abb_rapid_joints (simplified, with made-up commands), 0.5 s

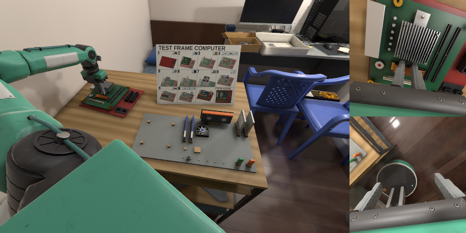R joints 113 56 -91 124 -69 97 -111, 441 -235 284, 0 0 -100, 0 -100 0, 110. L joints 58 98 -75 79 98 -74 6, 369 792 58, 0 0 -100, 45 -89 0, 13. Torso joints 604. Base. Head 40 47. Camera 114 53 575, 52 44 -73, 64 -77 0
T_ROB_R: MoveAbsJ [113.0,56.2,-91.3,124.0,-69.3,97.5,-111.0], v10, fine, tool0;
T_ROB_R: g_MoveTo 110.0;
T_ROB_L: MoveAbsJ [57.6,98.5,-75.4,78.7,98.2,-73.5,6.2], v10, fine, tool0;
T_ROB_L: g_MoveTo 13.4;
Set_torso [604.1];
Set_base [0.0,0.0,0.0];
Set_head [39.9,47.1];

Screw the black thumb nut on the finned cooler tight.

T_ROB_L: MoveAbsJ [56.8,98.2,-74.7,77.8,98.4,-73.8,-35.1], v10, fine, tool0;
T_ROB_L: g_MoveTo 9.9;
